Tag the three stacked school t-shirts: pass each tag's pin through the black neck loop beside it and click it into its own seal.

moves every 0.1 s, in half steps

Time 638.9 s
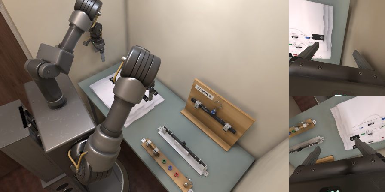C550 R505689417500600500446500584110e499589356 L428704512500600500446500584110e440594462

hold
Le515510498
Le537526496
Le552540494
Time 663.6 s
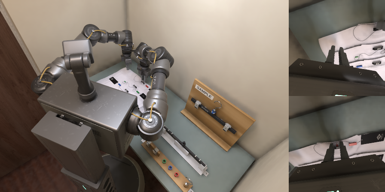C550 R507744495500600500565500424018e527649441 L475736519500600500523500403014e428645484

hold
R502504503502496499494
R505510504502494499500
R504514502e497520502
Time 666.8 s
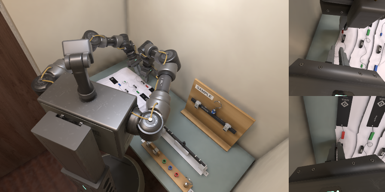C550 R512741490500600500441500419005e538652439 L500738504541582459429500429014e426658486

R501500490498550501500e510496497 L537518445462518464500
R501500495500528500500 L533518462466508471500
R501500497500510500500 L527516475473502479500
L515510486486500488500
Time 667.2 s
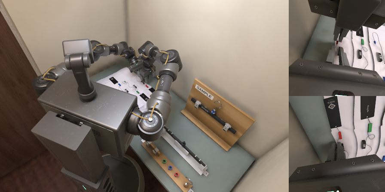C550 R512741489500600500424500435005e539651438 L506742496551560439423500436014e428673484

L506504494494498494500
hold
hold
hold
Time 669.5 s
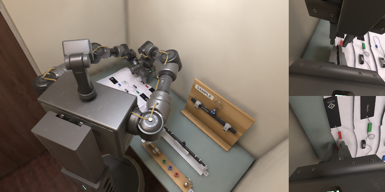C550 R512741489500600500424500435028e539651438 L509742493553557438424500435005e429675483

hold
R504498495
R508498490
R510502482
R507510473500502500500
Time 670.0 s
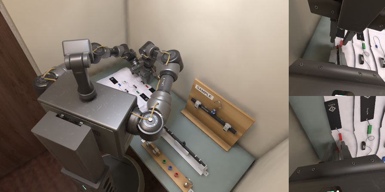C550 R513741488500600500424500435028e541651437 L509742493553557438424500435005e429675483

R502516468
R499518468500504500500
R500514477
hold
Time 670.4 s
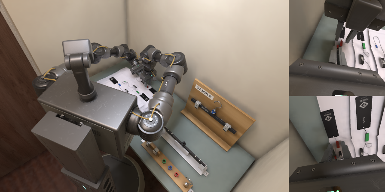C550 R514744482500600500422500437028e547653436 L509742493553557438424500435005e429675483

hold
hold
hold
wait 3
R499508498500500500488
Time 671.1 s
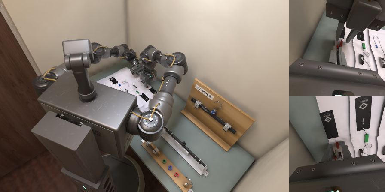C550 R514744482500600500422500437028e547653436 L509742493553557438424500435005e429675483

R497516499
R499518498
R500512500
hold
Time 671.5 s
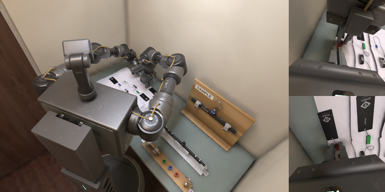C550 R514747481500600500422500437016e547655436 L509742493553557438424500435005e429675483

hold
hold
R500500500500500500484
hold
hold
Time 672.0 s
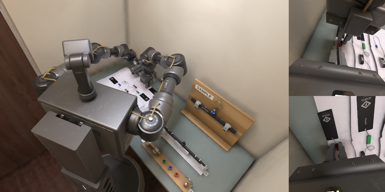C550 R514747482500600500422500437009e547655436 L509742493553557438424500435005e429675483

hold
hold
hold
R500494500 L500500496
R502488499 L498502489499500498500
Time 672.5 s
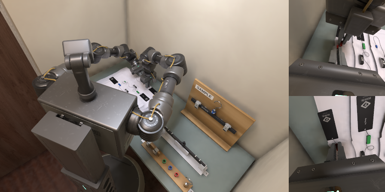C550 R514747482500600500422500437008e547655436 L509742492553557438424500435005e429675483

R502480496 L499502482496500498500
R505478492501498502500e512476493 L496502477495500496500
R507480489e515474491 L497500479495500496500
R507482489501496502500e515474491 L498500480495500496500
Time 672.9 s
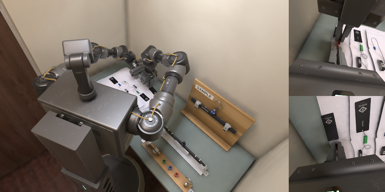C550 R515743480499600500423500436008e549651435 L509743488555554436424500435005e425676485

R505488490e506478494 L499500487
Re501486497
hold
hold
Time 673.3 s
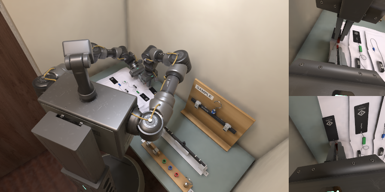C550 R515742479499600501424500435008e550648434 L509743487555553436424500435005e423676486

hold
hold
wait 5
L501500497
L502500496
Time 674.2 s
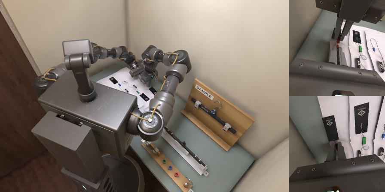C550 R515742479499600500424500435008e550648434 L509743487555553436424500435005e423676485

L502500496
L504500495
L505500492
hold
